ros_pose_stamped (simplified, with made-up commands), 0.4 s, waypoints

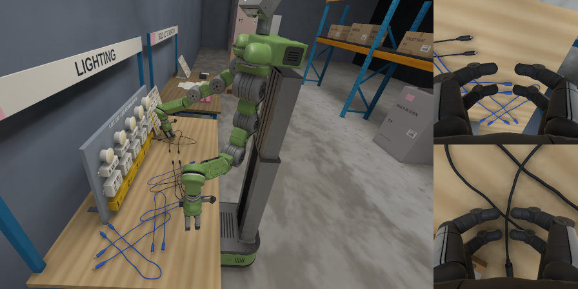R 524 -376 782, -22 -16 -96, -58 82 -1, 13, tips 19 -15 130, 18 15 130, -18 13 129, -18 -13 129. L 272 489 918, 0 -1 -100, -17 98 -1, 22, tips 18 19 130, 18 -19 131, -18 -19 131, -18 19 131. Base. Camera 239 1014 1636, -5 -84 -54, -100 0 10
right_pose: {position: {x: 0.5236, y: -0.3763, z: 0.7822}, orientation: {x: 0.299, y: -0.944, z: 0.045, w: 0.132}}
right_gripper: {position: 0.0132}
right_thumb: {thumb_x: 0.0185, thumb_y: -0.0146, thumb_z: 0.1300}
right_index: {index_x: 0.0184, index_y: 0.0146, index_z: 0.1304}
right_middle: {middle_x: -0.0184, middle_y: 0.0130, middle_z: 0.1292}
right_ring: {ring_x: -0.0184, ring_y: -0.0134, ring_z: 0.1293}
left_pose: {position: {x: 0.2718, y: 0.4886, z: 0.9184}, orientation: {x: 0.088, y: -0.996, z: 0.003, w: 0.001}}
left_gripper: {position: 0.0220}
left_thumb: {thumb_x: 0.0184, thumb_y: 0.0191, thumb_z: 0.1302}
left_index: {index_x: 0.0184, index_y: -0.0189, index_z: 0.1305}
left_middle: {middle_x: -0.0184, middle_y: -0.0189, middle_z: 0.1305}
left_ring: {ring_x: -0.0184, ring_y: 0.0189, ring_z: 0.1305}
base: {forward: 0.0000, left: 0.0000, turn_left: 0.000}

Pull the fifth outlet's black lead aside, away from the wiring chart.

right_pose: {position: {x: 0.5228, y: -0.3764, z: 0.7808}, orientation: {x: 0.300, y: -0.944, z: 0.045, w: 0.133}}
right_gripper: {position: 0.0016}
right_thumb: {thumb_x: 0.0185, thumb_y: -0.0083, thumb_z: 0.1306}
right_index: {index_x: 0.0184, index_y: 0.0081, index_z: 0.1310}
right_middle: {middle_x: -0.0184, middle_y: 0.0084, middle_z: 0.1309}
right_ring: {ring_x: -0.0184, ring_y: -0.0093, ring_z: 0.1304}
left_pose: {position: {x: 0.2722, y: 0.4884, z: 0.9185}, orientation: {x: 0.088, y: -0.996, z: 0.003, w: 0.001}}
left_gripper: {position: 0.0223}
left_thumb: {thumb_x: 0.0184, thumb_y: 0.0190, thumb_z: 0.1303}
left_index: {index_x: 0.0184, index_y: -0.0195, index_z: 0.1306}
left_middle: {middle_x: -0.0184, middle_y: -0.0195, middle_z: 0.1306}
left_ring: {ring_x: -0.0184, ring_y: 0.0195, ring_z: 0.1306}
